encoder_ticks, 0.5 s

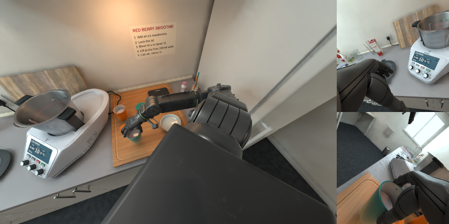R joints 0 62 -26 128 61 -42 -11, 387 -178 155, 11 14 -98, 60 78 17, 70, tips 13 -1 105, 20 83 106, 5 79 106, -8 34 52, -17 33 47. L joints 71 67 -59 87 89 -67 13, 575 362 352, -7 -24 -97, -99 15 4, 78, tips 12 6 105, 17 -85 105, 3 -85 105, -11 -85 102, -24 -85 87. Torso joints 940. Base. Head -57 54. Camera 94 -61 692, 32 -50 -81, -84 -55 0
2047,2756,1752,3506,2738,1566,1919,70,13,-1,105,20,83,106,5,79,106,-8,34,52,-17,33,47,2861,2812,1381,3036,3057,1287,2192,78,12,6,105,17,-85,105,3,-85,105,-11,-85,102,-24,-85,87,940,0,0,2048,1402,2657

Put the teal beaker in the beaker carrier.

1852,2829,1995,3529,2609,1589,2204,55,13,20,106,19,76,108,5,66,104,-8,34,50,-17,33,45,2860,2812,1381,3036,3057,1289,2192,78,12,6,105,18,-85,105,3,-85,105,-11,-85,102,-24,-85,87,941,0,0,2048,1403,2657
